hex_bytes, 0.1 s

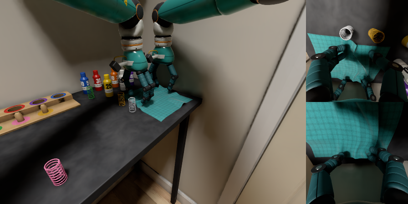R 38 199 515, 2 100 5, -76 -1 65, 57, tips 0 -38 146, 12 37 147, -12 36 147. L -52 199 415, 4 100 4, -76 1 65, 55, tips 0 37 145, 12 -35 147, -12 -36 147. Base. Head -14 29. Camera 233, 0 48 88, 100 0 0

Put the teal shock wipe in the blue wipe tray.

8017E47F47FF80D8018C98008008008008008008008008008047CA7FB8038198018F2800800800800800800800800800800800800800800
